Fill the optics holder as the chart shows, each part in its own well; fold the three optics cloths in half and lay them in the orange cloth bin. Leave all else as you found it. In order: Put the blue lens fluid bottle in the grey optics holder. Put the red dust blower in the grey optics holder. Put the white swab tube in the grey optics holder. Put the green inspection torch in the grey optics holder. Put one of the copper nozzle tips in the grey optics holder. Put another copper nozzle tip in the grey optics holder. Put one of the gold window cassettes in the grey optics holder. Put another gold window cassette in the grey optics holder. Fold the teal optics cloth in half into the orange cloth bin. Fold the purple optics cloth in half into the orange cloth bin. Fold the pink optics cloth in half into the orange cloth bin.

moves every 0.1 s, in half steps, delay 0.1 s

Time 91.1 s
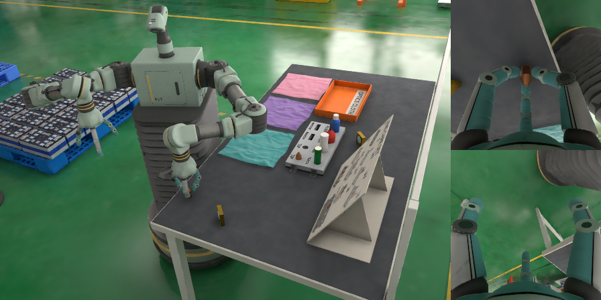C536 R359705564500600500599500483142t500418647i571541647m429541647e300666596 L444738524500600500412501547022t500519647i516490647m484491647e509682552

Lt500497500i495503500m501501500
Lt500497499i496502498m504503498
Lt500493497i491505495m510506495
Lt500490495i488507492m514508492
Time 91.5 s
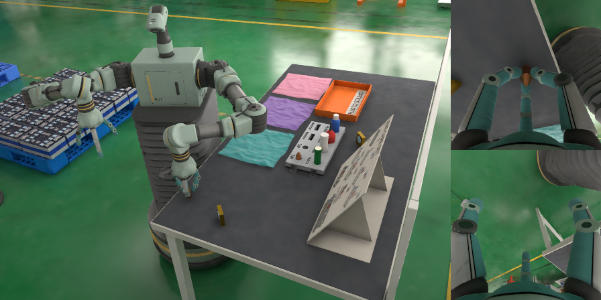C536 R359705564500600500599500483142t500418647i571541647m429541647e300666596 L444738524500600500412501547018t500517647i514492647m485492647e509682552

Lt500492496i490506494m511506494
hold
Li491505495
hold
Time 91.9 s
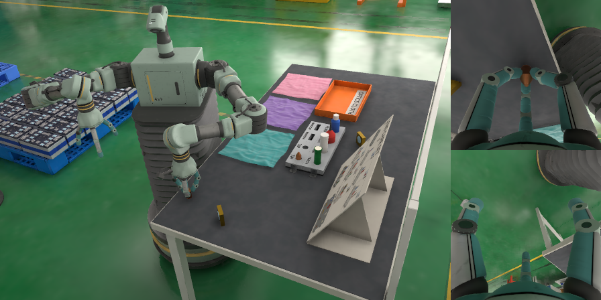C536 R359705564500600500599500483142t500418647i571541647m429541647e300666596 L444738524500600500412501547017t500517647i514492647m486492647e509682552

hold
L502484502
L502468502t500492496i489506495m511507494
L502444502t500491496i489506494
L504428504
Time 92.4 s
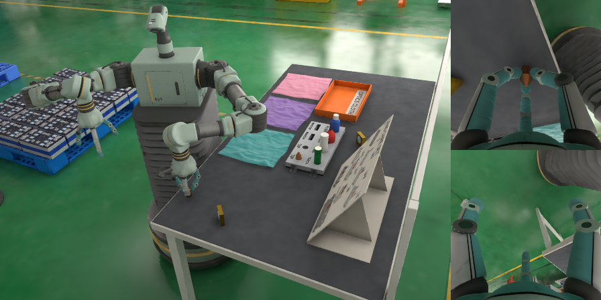C536 R359705564500600500599500483142t500418647i571541647m429541647e300666596 L445735524500600500412501547016t500517647i514492647m486492647e509680551

L516412512i488506493m512508493
L536410522t500489495i487507493m513508492
L564428537m514509492
L588454549
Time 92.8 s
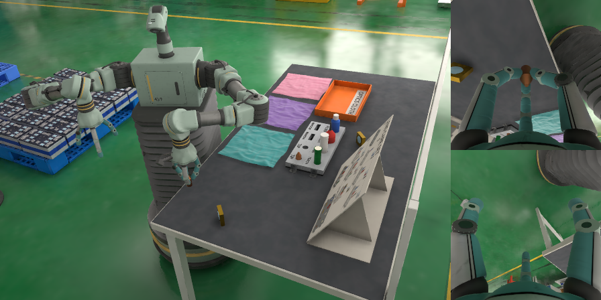C536 R359705564500600500599500483142t500418647i571541647m429541647e300666596 L448723525500600499412501547016t500517647i513492646m486492647e511673552

L604478557e594496551
L609490561e599510559
L611496561e599508567
L611498563e595506573
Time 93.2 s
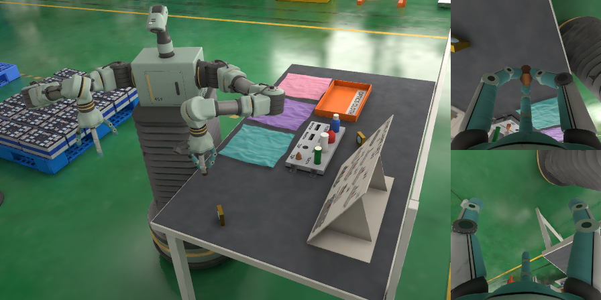C536 R359705564500600500599500483142t500418647i571541647m429541647e300666596 L463719534500600499412500547016t500517647i513492646m486492647e525671560

L609498563
L609496563
L609496563
L609496563
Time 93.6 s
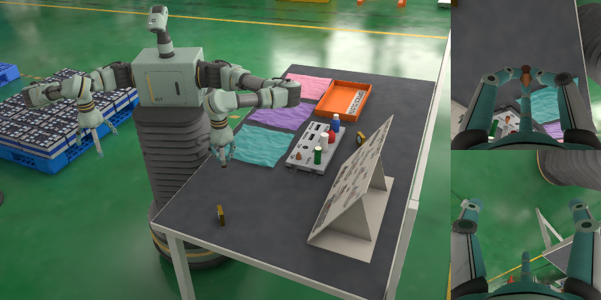C536 R359705564500600500599500483142t500418647i571541647m429541647e300666596 L483719544500600499412500547016t500517647i513492646m486492647e545672576

L609498563
L609498563
L609498563
L609496563
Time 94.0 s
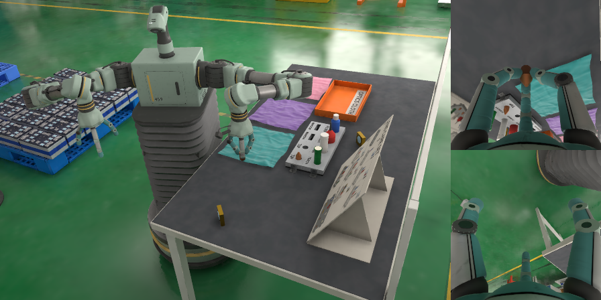C536 R359705564500600500599500483142t500418647i571541647m429541647e300666596 L501719553500600499412500547016t500517647i513492646m486492647e557673594

L609496563
L609496563
L609498561
L609498561
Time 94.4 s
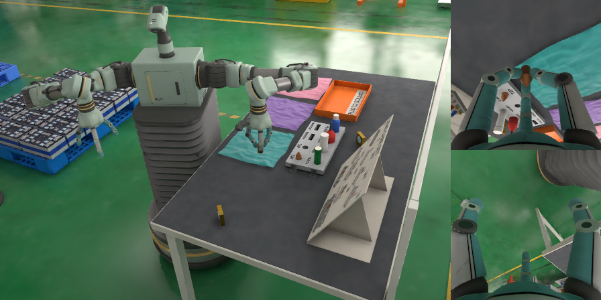C536 R359705564500600500599500483142t500418647i571541647m429541647e300666596 L516719562500600500412500547016t500517647i513492646m486492647e563674609

L607498563
L607496563
L609496563
L609496561
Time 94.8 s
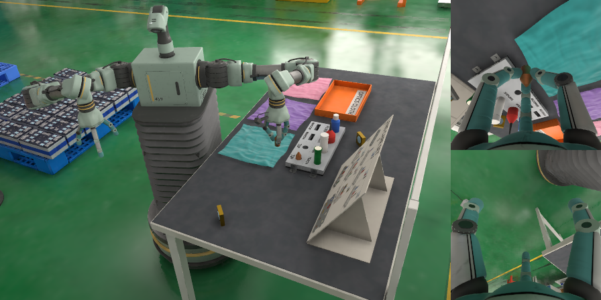C536 R359705564500600500599500483142t500418647i571541647m429541647e300666596 L533719571500600499412500547016t500517647i513492646m486492647e568677628

L612500555e499502594
L612508545e497500578
L600520529e498502554
Re502498498 L584532515e496506532
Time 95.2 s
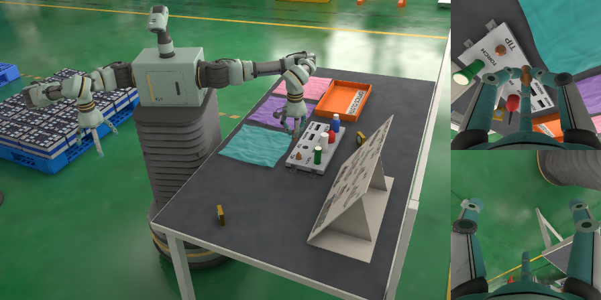C536 R359705564500600500599500483142t500418647i571541647m429541647e300666596 L553721579500600500412500547016t500517647i513492646m486492647e568678647

L556540504
L532542500
L512536500
L504526502
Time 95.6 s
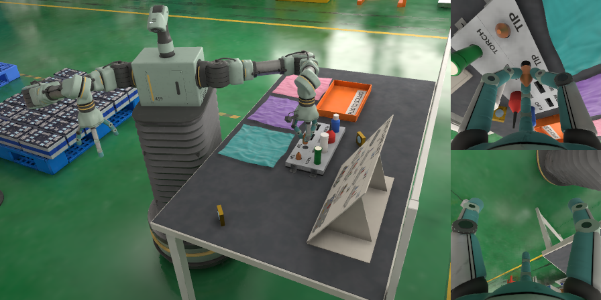C536 R359705564500600500599500483142t500418647i571541647m429541647e300666596 L560728579500600500412500547016t500517647i513492646m486492647e567679649

L500514502
hold
hold
hold
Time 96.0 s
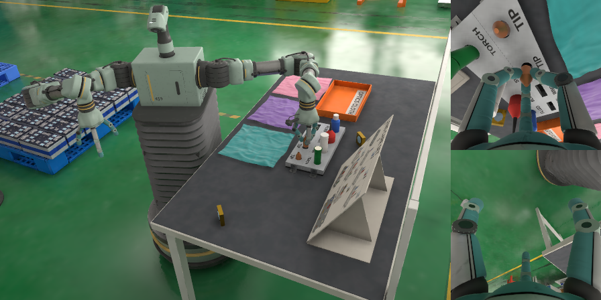C536 R359705564500600500599500483142t500418647i571541647m429541647e300666596 L561730579500600500412500547016t500517647i513492646m486492647e567679649

hold
hold
hold
L496496502
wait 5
L498498502504500500500
L498500502
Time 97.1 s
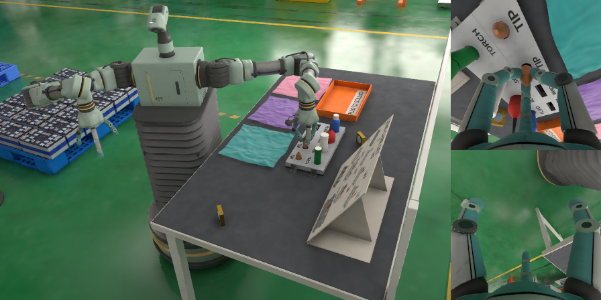C536 R359705564500600500599500483142t500418647i571541647m429541647e300666596 L560730579500600500412500547016t500517647i513492646m486492647e567679649

L498504502504500500500
L498506502
L498508504502500500500t500488494m513509492
L498508504
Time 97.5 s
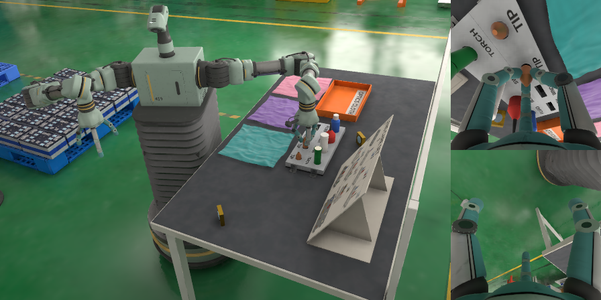C536 R359705564500600500599500483142t500418647i571541647m429541647e300666596 L560731579500600502412499547016t500517647i513492646m486492647e567679648

L498508502
L498510502
L498510502
L498510502
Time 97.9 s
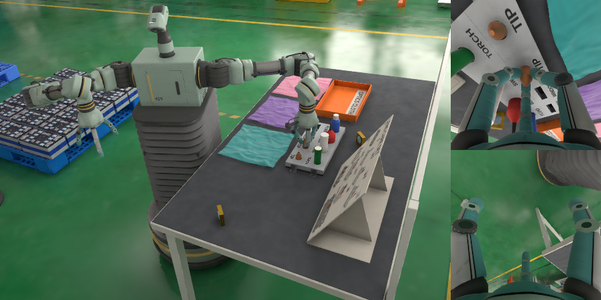C536 R359705564500600500599500483142t500418647i571541647m429541647e300666596 L560733580500600503412499547016t500516646i513492646m486492647e567679648

L498510502
L498508502
hold
hold
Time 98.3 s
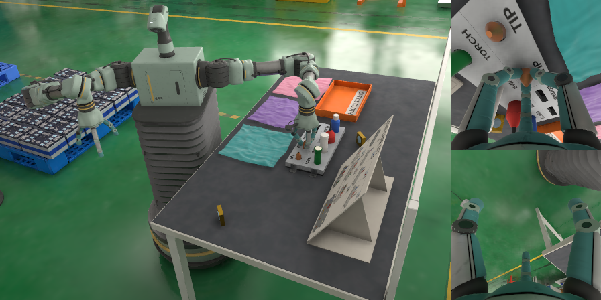C536 R359705564500600500599500483142t500418647i571541647m429541647e300666596 L560735580500600503412499547016t500516646i513492646m486492647e567680648

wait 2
Lt500494497i494503497m507505496
Lt500499500i499500500m501500500
Lt500502500i501499500m499499500
Lt500503500i502499500m498499500
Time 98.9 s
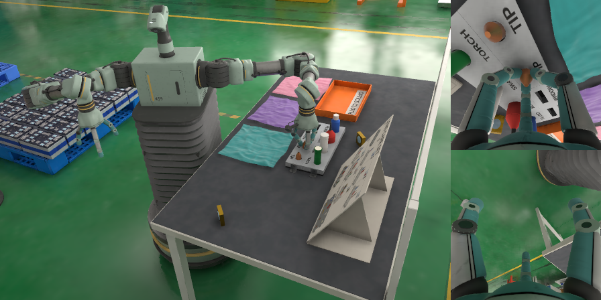C536 R359705564500600500599500483142t500418647i571541647m429541647e300666596 L560735580500600502412499547018t500517647i514491647m485491647e567680648

Lt500504499i503498499m497499499
Lt500507500i506497500m493497500
Lt500505500i506497500m494497500
hold
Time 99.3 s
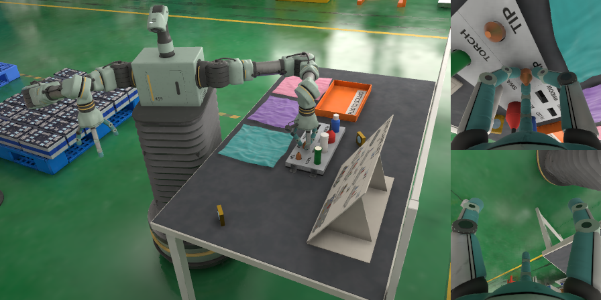C536 R359705564500600500599500483142t500418647i571541647m429541647e300666596 L560735580500600502412499547025t500522646i517490646m482490647e567680648

Lm499499500
hold
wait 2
L500484502t500509500i507496500m493496500e500506494
L500468502t500512500i511494500m490494500
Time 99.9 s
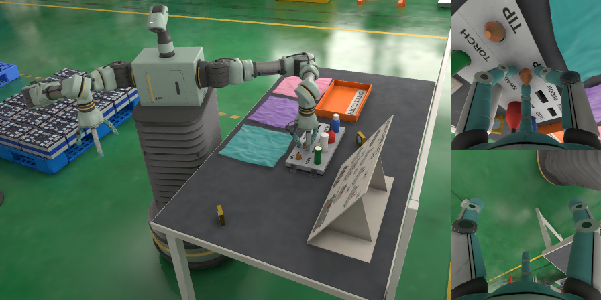C536 R359705564500600500599500483142t500418647i571541647m429541647e300666596 L560735580500600503412499547034t500525646i522488646m478488647e567680648

L498444502498500500500t500511500
L498426502
L498404502
L500390502498500500500
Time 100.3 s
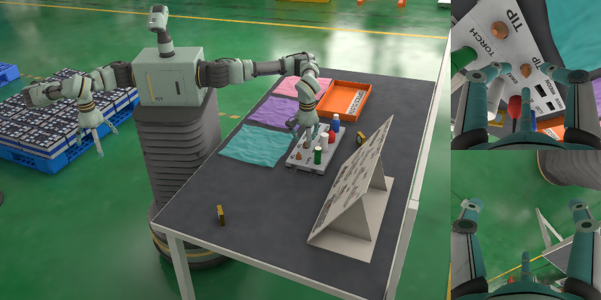C536 R359705564500600500599500483142t500418647i571541647m429541647e300666596 L560727580500600502412499547057t500537646i532482647m469482647e567678648

L508382504496498500500e498440494
L522386506496496500500e494422500
L550410508498484500500e492422508
L576438511498472500500e492438506
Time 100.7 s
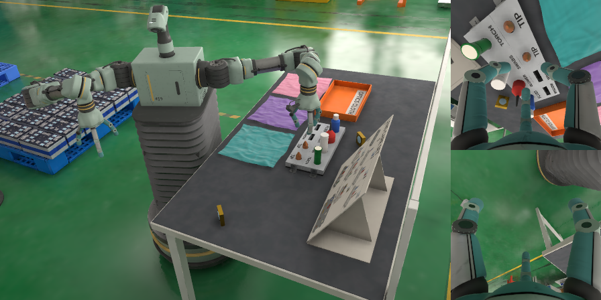C536 R359705564500600500599500483142t500418647i571541647m429541647e300666596 L562710580500600500411500545058t500537646i532482647m468482647e567667648

L600466511500464500500e494460506
L614484515500460500500e498480496
L622494515500458498500
L624498517500458498500
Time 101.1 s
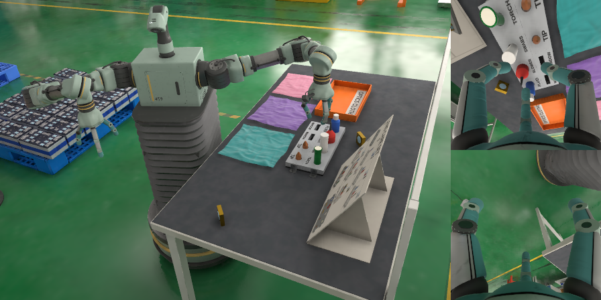C536 R359705564500600500599500483142t500418647i571541647m429541647e300666596 L578704581499600500404499528058t500537646i532482647m468482647e566662648

L624500517500458498500
L622500519500460498500
L622500517500458498500
L622504517500460498500
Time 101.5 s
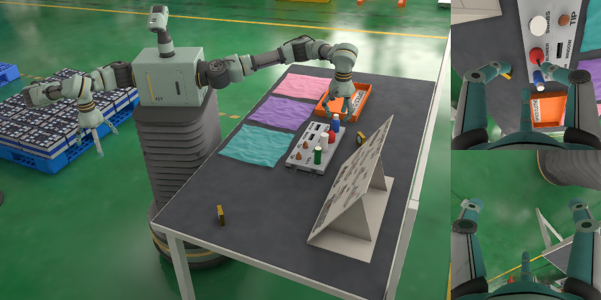C536 R359705564500600500599500483142t500418647i571541647m429541647e300666596 L597705583499600500400499505058t500537646i532482647m468482647e566661644

L612520517500462498500
L596544515500466498500
L568572511500476498500
L540594508
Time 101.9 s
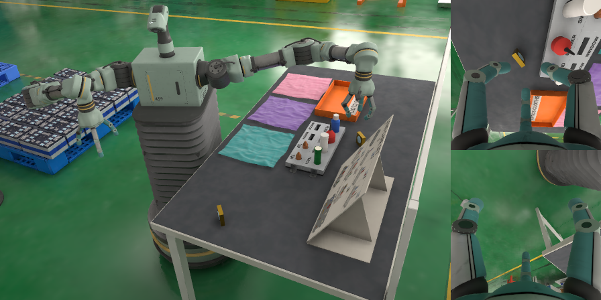C536 R359705564500600500599500483142t500418647i571541647m429541647e300666596 L615709585499600500401499485058t500537646i532482647m468482647e567663634

L518600504
L504594502
L498576502
L498560502
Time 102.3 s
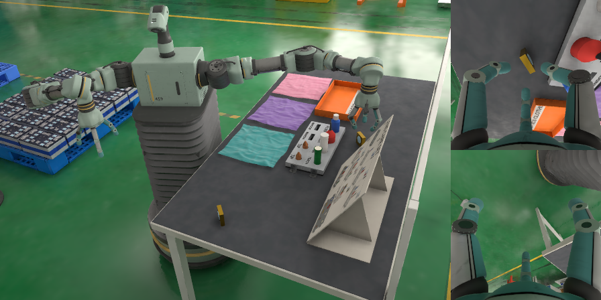C536 R359705564500600500599500483142t500418647i571541647m429541647e300666596 L619723586500600500402500481058t500537646i532482647m468482647e567668634

L498542502
L498528502
L498516502
hold
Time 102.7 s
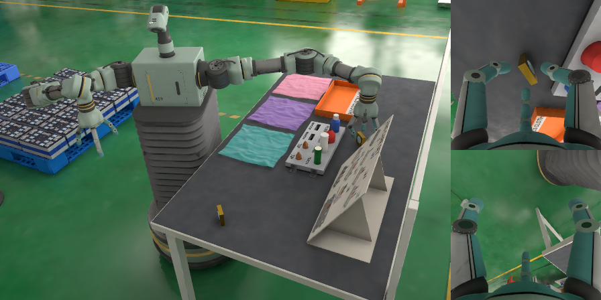C536 R359705564500600500599500483142t500418647i571541647m429541647e300666596 L619732586500600500402500481058t500537646i532482647m468482647e568670635

hold
hold
hold
Lt500495500i496502500m505503500
hold
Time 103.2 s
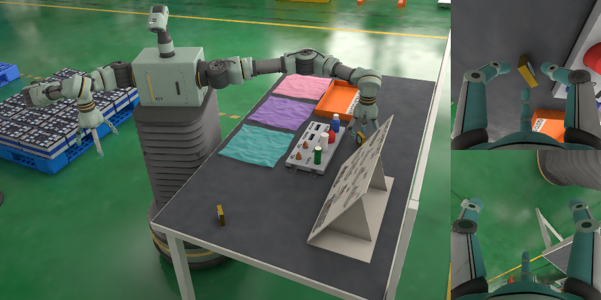C536 R359705564500600500599500483142t500418647i571541647m429541647e300666596 L619733586500600500402500481057t500536646i532482647m469482647e568670635

Lt500495500i496502500m505503500
Lt500495500i496502500m505503500
Lt500495500i496502500m505503500
Lt500495500i496502500m505503500
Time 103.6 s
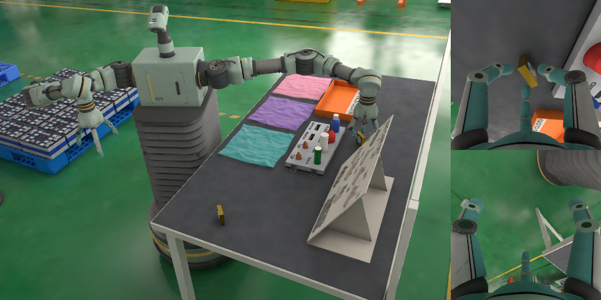C536 R359705564500600500599500483142t500418647i571541647m429541647e300666596 L619733586500600500402500481043t500529646i527484646m475486647e568670635

Lt500495500i496502500m505503500
Lt500495500i496502500m505503500
Lt500495500i496502500m505503500
Lt500495500i496502500m505503499
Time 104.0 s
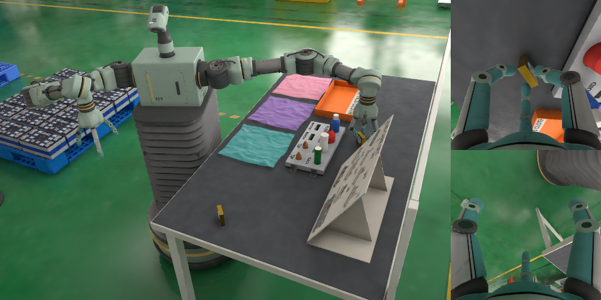C536 R359705564500600500599500483142t500418647i571541647m429541647e300666596 L619733586500600500402500481031t500523646i522487646m481489647e568670635

Lt500495500i496503500m505503499
Lt500495500i496503500m505503500
Lt500495500i496503500
Lt500501500i496502500m499500500
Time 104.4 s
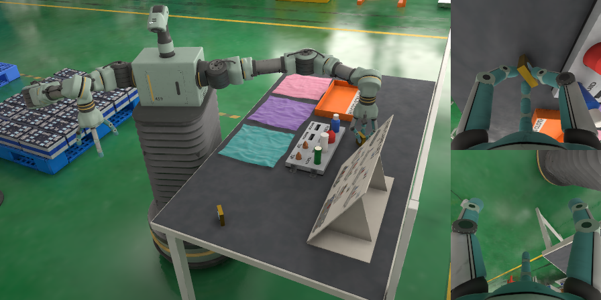C536 R359705564500600500599500483142t500418647i571541647m429541647e300666596 L619733586500600500402500481022t500519647i519489647m485491647e568670635

Lt500501500i496502500m499500500
Li495503500
Li495503500
Li495503500
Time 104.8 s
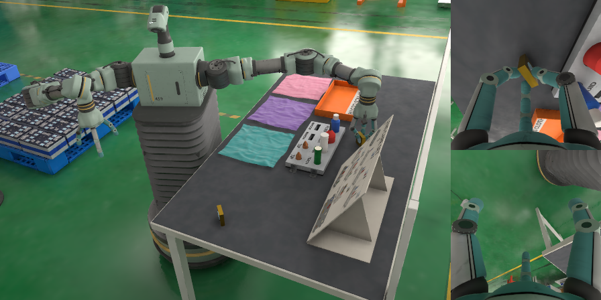C536 R359705564500600500599500483142t500418647i571541647m429541647e300666596 L619733586500600500402500481020t500520647i515491647m485491647e568670635

Lt500498499i499501499m502501499
Lt500493497i495504496m507505496
Lt500489495i490507493m513508493
Lt500487494i487509492m514509492
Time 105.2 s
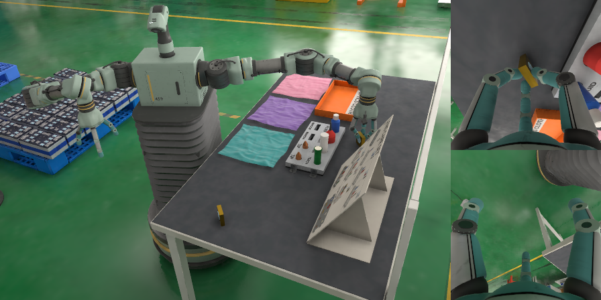C536 R359705564500600500599500483142t500418647i571541647m429541647e300666596 L619733586500600500402500481013t500519646i510493645m489493645e568670635

Lt500487494m509507494
Lt500488495i491508494m508507495
hold
hold
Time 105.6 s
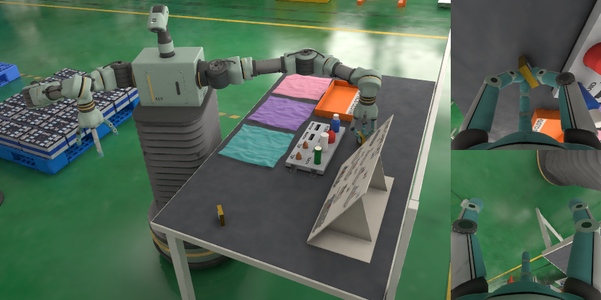C536 R359705564500600500599500483142t500418647i571541647m429541647e300666596 L619733586500600500402500481009t500518646i506493644m493493643e568670635

L498486502
L498474502
L498458502
L498446506
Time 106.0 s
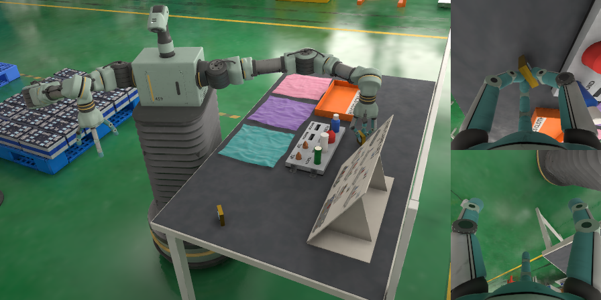C536 R359705564500600500599500483142t500418647i571541647m429541647e300666596 L619730585500600500402500481008t500518647i506493644m493493643e568669635

L500436518500502500500e498486506
L498432534500504502500e498482518
L498444554500508504500
L497462572500510506500
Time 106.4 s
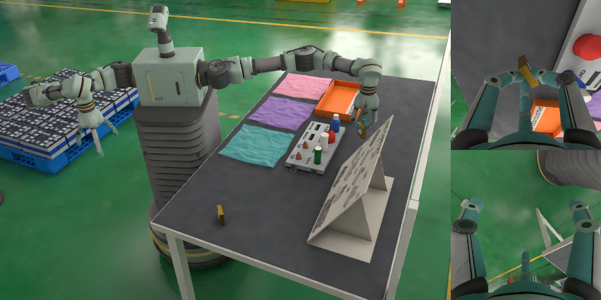C536 R359705564500600500599500483142t500418647i571541647m429541647e300666596 L619721589499600500401499483008t500518647i506493644m493493643e567666637

L497478586500512506500
L495488592500512506500
L491492592500512506500
L487494592500514508500e487492568
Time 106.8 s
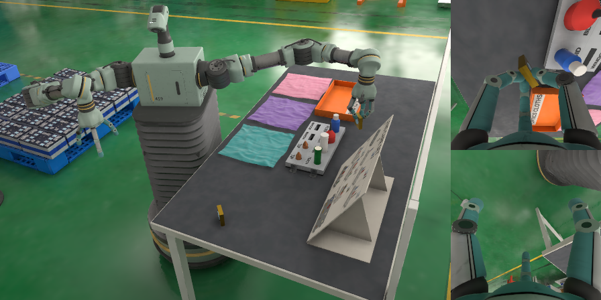C536 R359705564500600500599500483142t500418647i571541647m429541647e300666596 L618718603496600500401496490008t500518647i506493644m493493643e566663648

L475494588500516508500
L463494584500520506500e479484580
L447494574500524504500e473474586
L435494563500528502500e469472586
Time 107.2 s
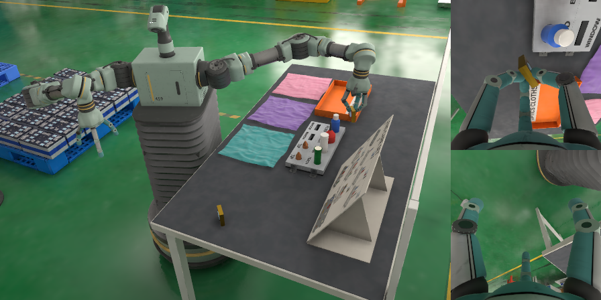C536 R359705564500600500599500483142t500418647i571541647m429541647e300666596 L614718616493600501400493500008t500518647i506493644m493493643e563661660

L424496551500530502500e465474584
L418496543500532502500e465480578
L414498537500532502500
L412498529500532500500
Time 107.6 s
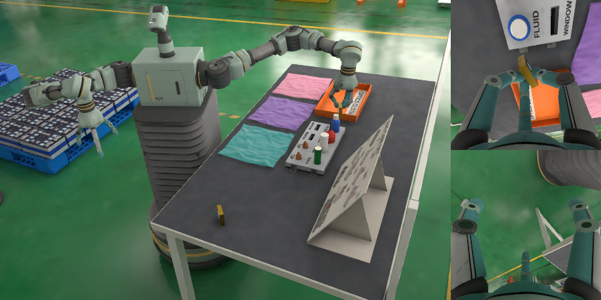C536 R359705564500600500599500483142t500418647i571541647m429541647e300666596 L602718623493600502402493517008t500518647i506493644m493493643e558657674

L412498513500532500500
L414500493500534500500
L422500467500532502500
L432502449500530502500e508506488
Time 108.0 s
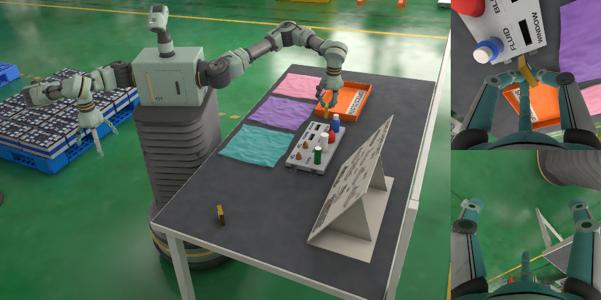C536 R359705564500600500599500483142t500418647i571541647m429541647e300666596 L589718623494600504406493534008t500518647i506493644m493493643e554656680

L446508446500526502500
L458516452500522500500
L472522468
L482526482498508500500
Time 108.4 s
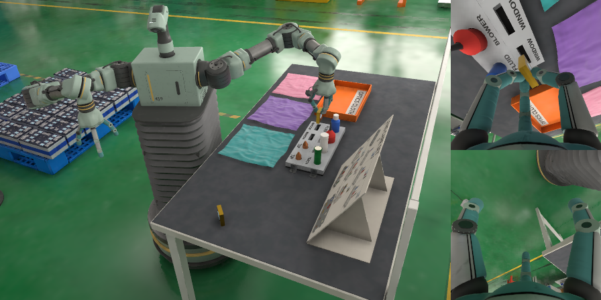C536 R359705564500600500599500483142t500418647i571541647m429541647e300666596 L581721615494600505411493546008t500518647i506493644m493493643e557658677

L492524492
L496518498
hold
hold
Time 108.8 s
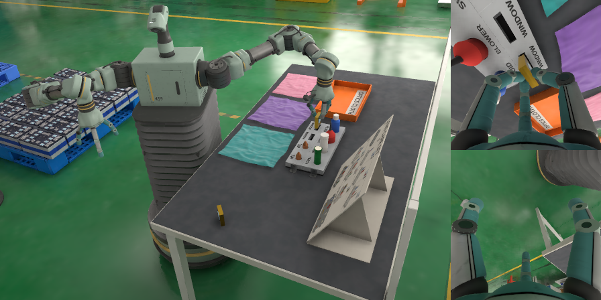C536 R359705564500600500599500483142t500418647i571541647m429541647e300666596 L580724614494600504412493547008t500518647i506493644m493493643e557660677

hold
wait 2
L498502502
L498506502502500500500
L498508502
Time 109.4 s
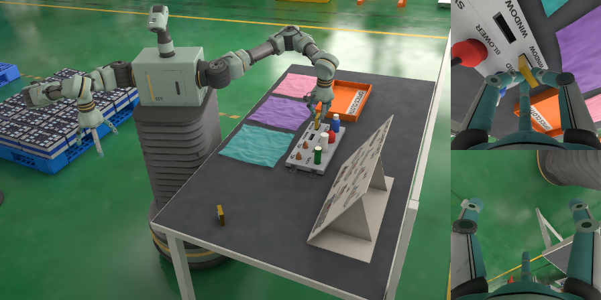C536 R359705564500600500599500483142t500418647i571541647m429541647e300666596 L580725614494600504412493547008t500518647i506493644m493493643e557660677

L498510502
L500510504
L498510504
L498510502
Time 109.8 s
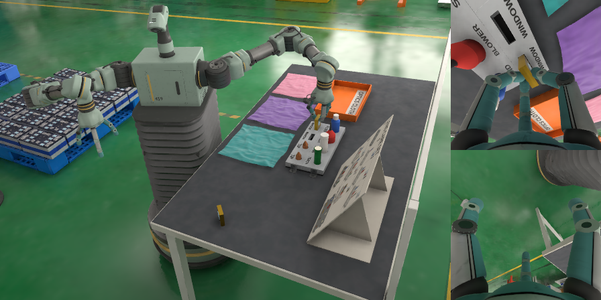C536 R359705564500600500599500483142t500418647i571541647m429541647e300666596 L580727614494600505412492547008t500518647i506493644m493493643e558661676

L498510502
L498510502
L500510502
L500510502e502516502
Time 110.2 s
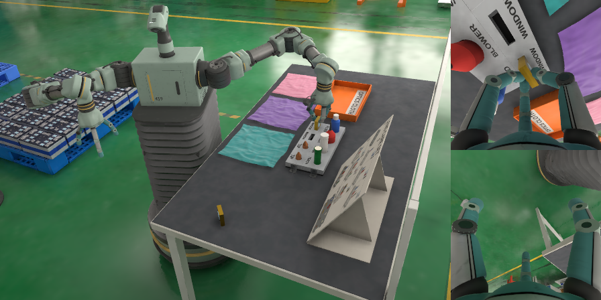C536 R359705564500600500599500483142t500418647i571541647m429541647e300666596 L580729614494600505412492547008t500518647i506493644m493493643e558662676

L500510502e502516502
L498510502e502516502
L498510502e502510500
Le502506498
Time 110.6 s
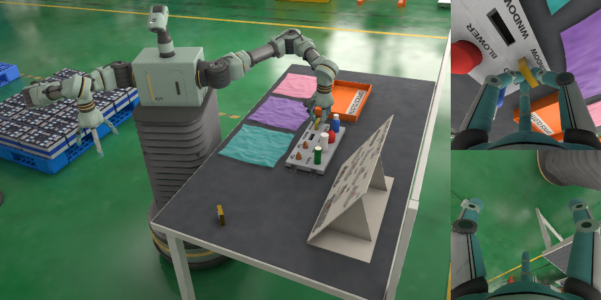C536 R359705564500600500599500483142t500418647i571541647m429541647e300666596 L580731614494600505412492547008t500518646i506493644m494493643e558664676

L498496502
hold
hold
hold
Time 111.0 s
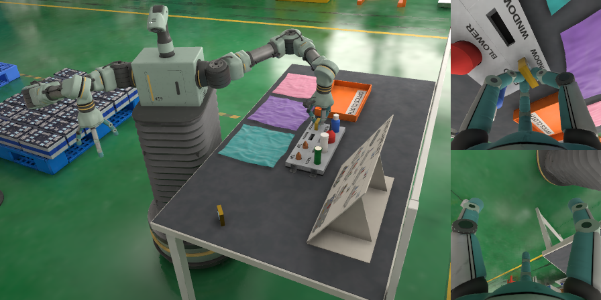C536 R359705564500600500599500483142t500418647i571541647m429541647e300666596 L580731614494600505412492547008t500518646i506493644m494493643e558664676

hold
hold
Li493507495m506507495
Lt500493497i499504498m501503498
Lt500502499i510498502m491498502
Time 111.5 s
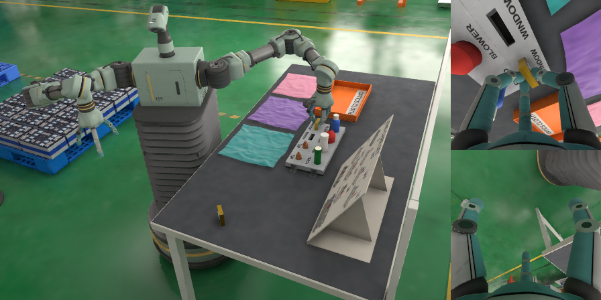C536 R359705564500600500599500483142t500418647i571541647m429541647e300666596 L580731614494600505412492547008t500518646i506493644m494493643e558664676

Lt500507500i516494503m485494503
Lt500508500i517494503m484494503
Li512495502m488495502
Li505498501m495498501
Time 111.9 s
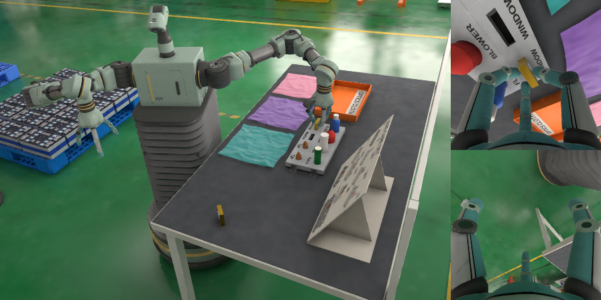C536 R359705564500600500599500483142t500418647i571541647m429541647e300666596 L580731614494600505412492547032t500525646i520488646m480488646e558664676

Lt500500501i501499500
Lt500499500i499500500m501500500
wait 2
L498482504498498498500t500505500i504498500m496498500
L496466504496496496500t500510500i509495500m491495500
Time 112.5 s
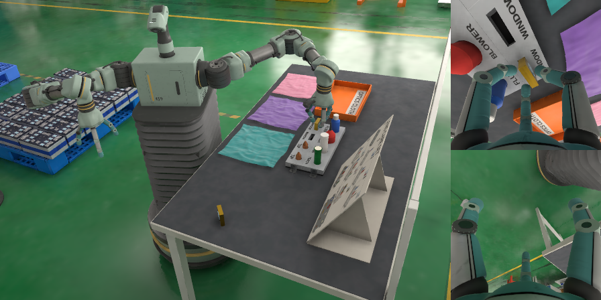C536 R359705564500600500599500483142t500418647i571541647m429541647e300666596 L580731614494600505412492547037t500527647i523487647m477487647e558664676

L492442504494494492500
L486424498492490490500t500506500
L466424474494488490500m498499500e496478500
L446436446494484492500e510490474
